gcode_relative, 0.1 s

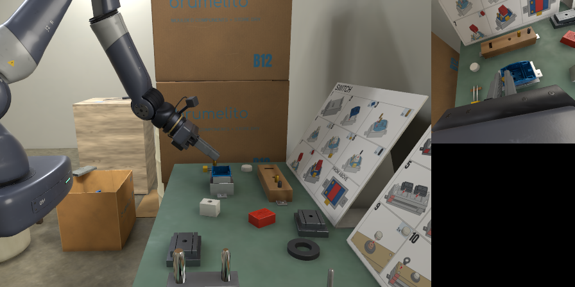R 525 207 85, 77 -2 -64, -3 -100 0, 9. Base. Camera 495 -627 329, 4 97 -25, 100 -4 -1

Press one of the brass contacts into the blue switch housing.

G91 G1 X-0.5 Y0.7 Z-1.1 A0.0 B0.0 C0.0 S0.0
